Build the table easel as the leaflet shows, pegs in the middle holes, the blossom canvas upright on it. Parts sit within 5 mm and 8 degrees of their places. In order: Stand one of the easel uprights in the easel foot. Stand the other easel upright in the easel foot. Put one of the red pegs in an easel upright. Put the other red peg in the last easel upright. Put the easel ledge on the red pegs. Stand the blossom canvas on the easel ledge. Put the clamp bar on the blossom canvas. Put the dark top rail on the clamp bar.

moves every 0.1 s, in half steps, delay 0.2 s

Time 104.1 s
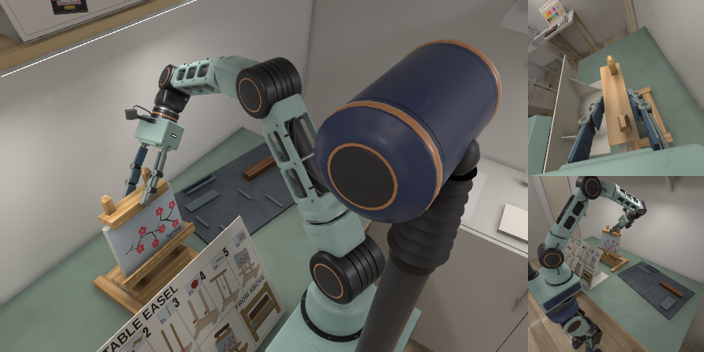C541 R436681437472567432420523555050e509600423

hold
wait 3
R501496504
R504488512
R506478521500500503500
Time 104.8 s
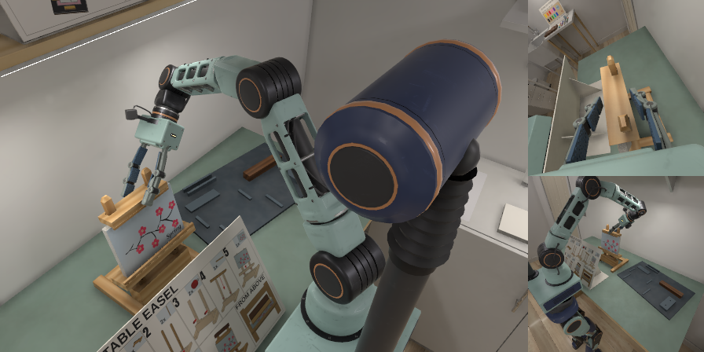C541 R436681437472567432420523555062e509600423

R506468523498498504500
R496456521499492508500
R484442515498486517500
R464432503499480528500
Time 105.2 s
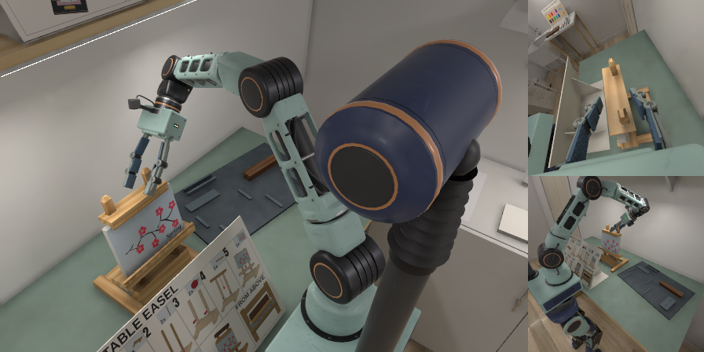C541 R437674442471566431418520553062e510601425

R451430495500476536483
R442436494504472540500
R440446498508470542500
R446466509515468539500
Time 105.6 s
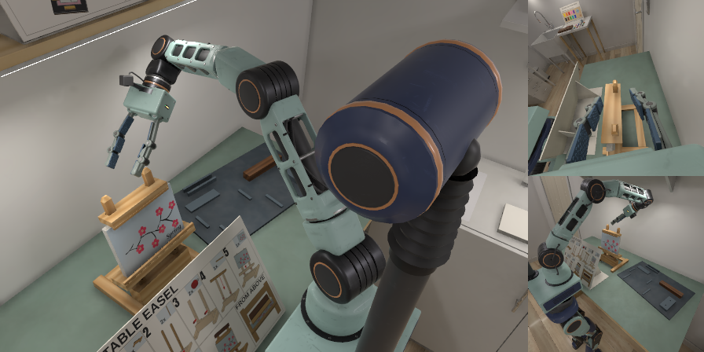C541 R429661442469561427408502540057e509604427

R452488520522470538500
R463514537529472533500
R477534551535472526500
R493554566542474518500
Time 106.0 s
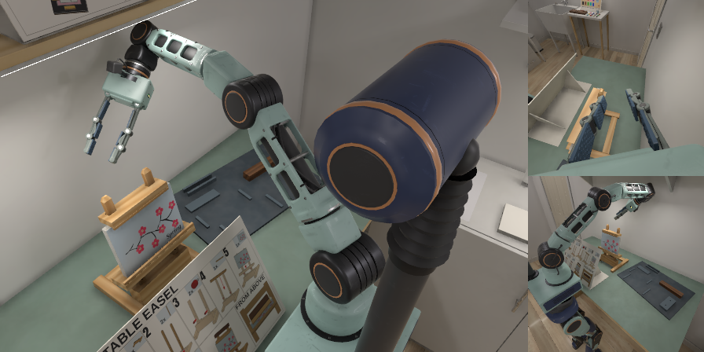C541 R418655445469562428406471516045e502613432

R509566577546476510500
R528564582546478500500
R542562586547480491500
R557554590549480485500
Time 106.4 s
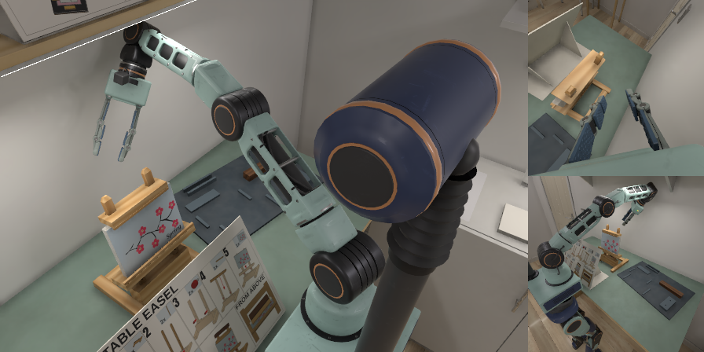C541 R418667460475579444409461486045e496623435

R572540586547478479500
R581524581542476472500
R587514579537474469500
R592504575534472466500
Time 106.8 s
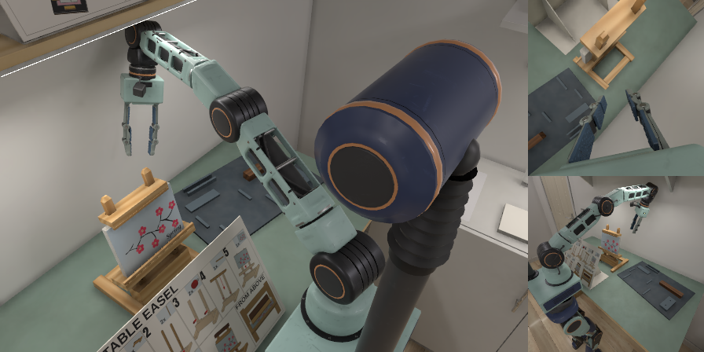C541 R432678479493595471410481461045e495622434

R600496569529470462500
R600492564523468462500
R596494562518466461500
R591498558513462462500
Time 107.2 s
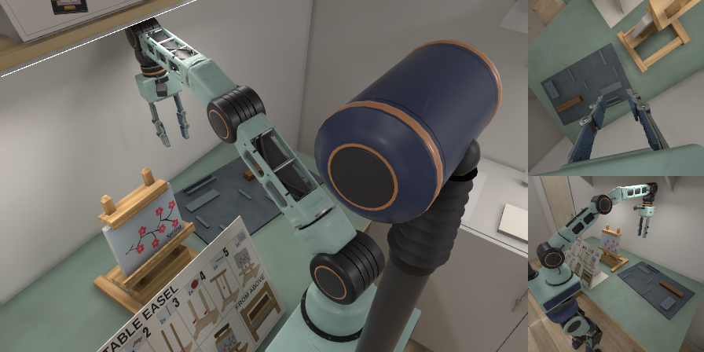C541 R455678496525597497423518439045e494620431

R589504555509460463500
R585512553503458465500
R578520551499456466500
R573534552497454467500
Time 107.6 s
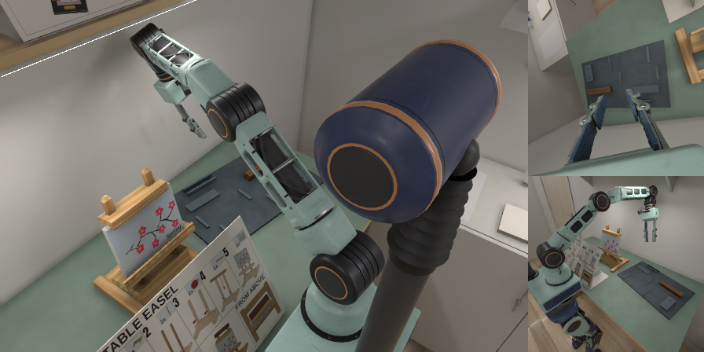C541 R471678507545588511447537424045e494618429

R565544548494454469500
R561554549491454472500
R557564550487454474500
R551574549484452477500
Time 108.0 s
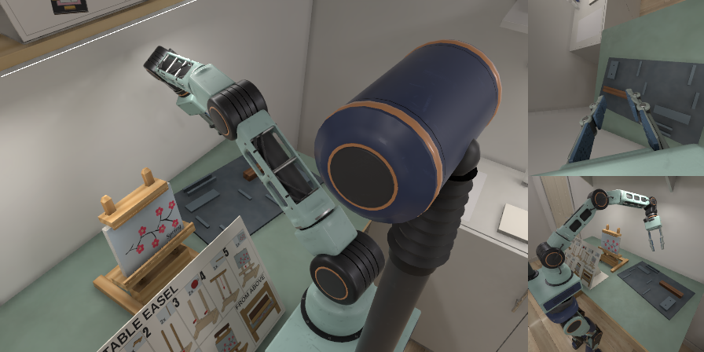C541 R486686517558577526485541410045e495616428

R548580549484452480500
R545588548482452481500
R541594549479452483500
R538600549478452484500
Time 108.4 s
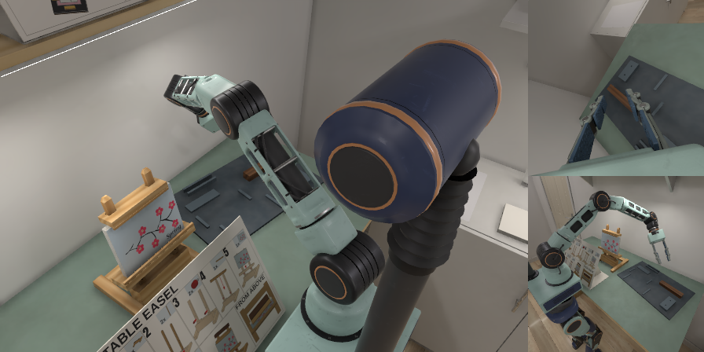C541 R497702528560571538524529407045e496618431

R537600547477452487500
R533592543480456490500
R528580536484464492500
R518560524488474494500
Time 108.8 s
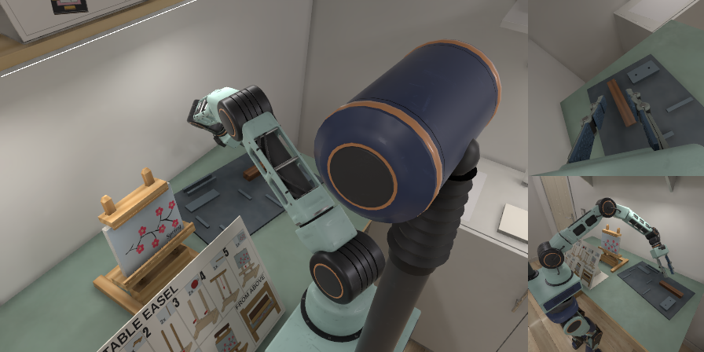C541 R506725540552571546560507421045e499626440

R512540516490482497500
R506516508
R501504502
hold
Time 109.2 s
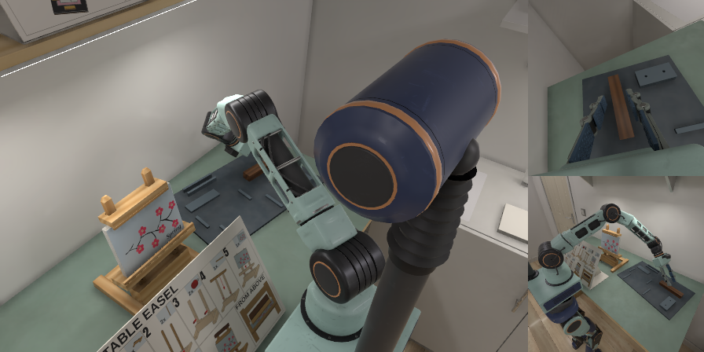C541 R509734544548573548571500429045e501630444

hold
hold
R500506500
R500512500
R500520497500498500500
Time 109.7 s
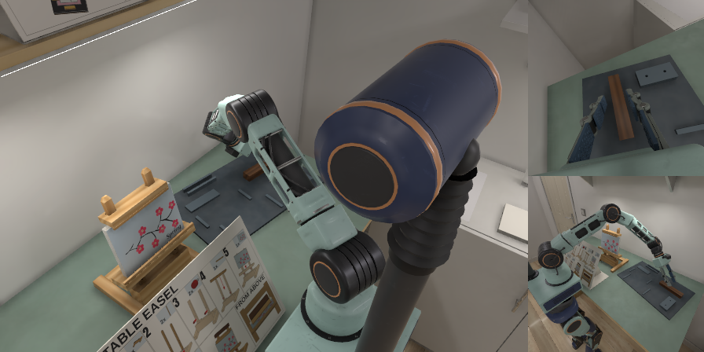C541 R509734544548573548571500429045e502630444

R500526497
R499528498
R498530501
R500530500
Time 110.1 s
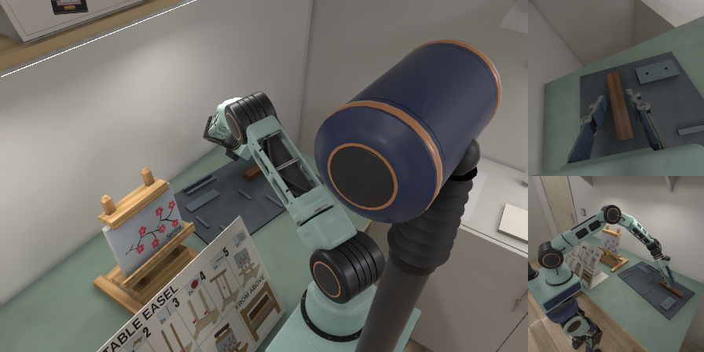C541 R509739543547574548571500430045e501633445

R500526500
R500520500
R500512500
R500506500
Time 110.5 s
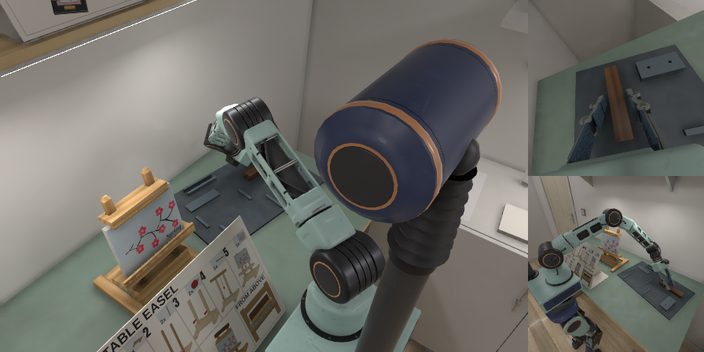C541 R509744543547574548571500430045e500636446

hold
hold
R500500500499500498460
R500498500499500498460
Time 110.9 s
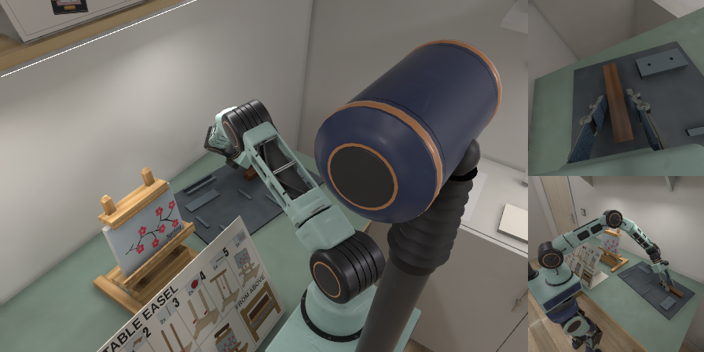C541 R509746543547574548571500430045e499637446

R500500500500500500460
R500500500501500502465
hold
hold
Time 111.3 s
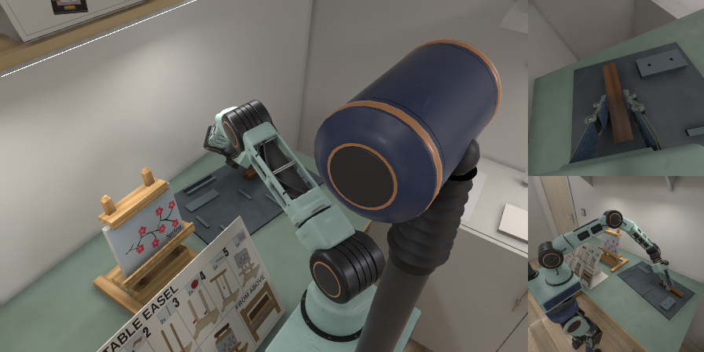C541 R509746543548573548571500430031e499637446

hold
hold
R500494500
R500486500
R500472497502502499500
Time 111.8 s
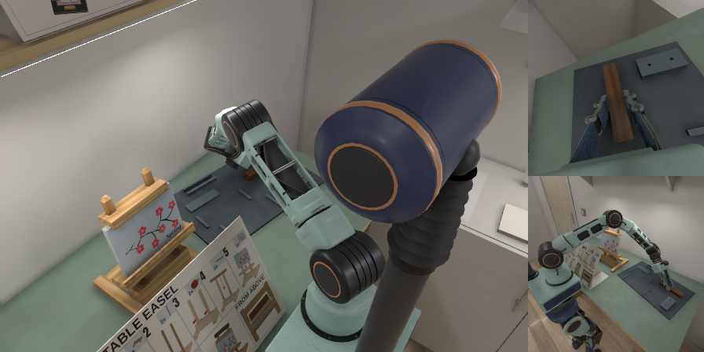C541 R509746543547573549571500430031e499637446

R499460496502508499500
R496448488503518500500
R493442485505528503500
R489438476509538505500
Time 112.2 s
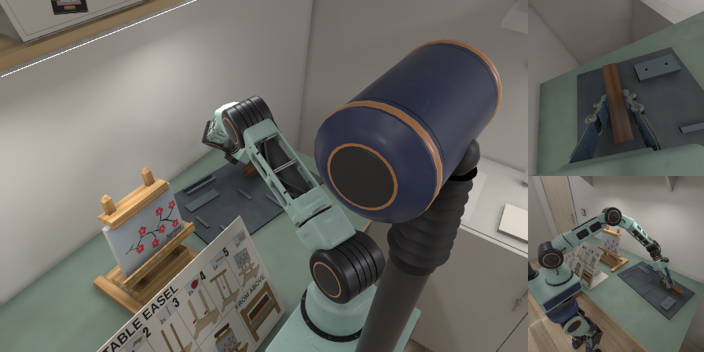C541 R509739543549573547568501427031e500634445

R487440470509546505500
R483444462509550505500
R480450458509554505500
R473456450509554505500
